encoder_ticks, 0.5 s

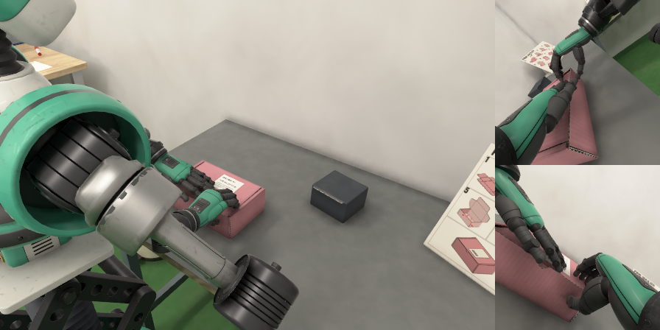R joints 34 50 -94 124 -50 -75 103, 379 -86 854, 62 6 -78, 78 9 62, 40, tips 15 19 125, 21 74 126, 4 74 125, -13 75 121, -27 77 109. L joints 25 51 -55 111 76 -39 -42, 364 54 821, 8 -20 -98, -23 95 -21, 30, tips 55 -104 74, 27 -143 97, -2 -155 100, -17 -145 97, -40 -123 85. Torso joints 315. Base. Camera -119 -643 1510, 61 56 -56, 68 -73 0
2438,2621,980,3454,1480,1196,3215,40,15,19,125,21,74,126,4,74,125,-13,75,121,-27,77,109,2336,2623,1421,3313,2910,1599,1571,30,55,-104,74,27,-143,97,-2,-155,100,-17,-145,97,-40,-123,85,315,0,0,2048

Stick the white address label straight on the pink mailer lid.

2441,2633,986,3483,1501,1192,3196,39,15,20,125,21,74,126,4,74,125,-13,75,121,-27,77,109,2368,2691,1461,3385,2955,1532,1610,26,56,-104,74,27,-142,98,6,-149,106,-18,-145,98,-40,-123,85,315,0,0,2048
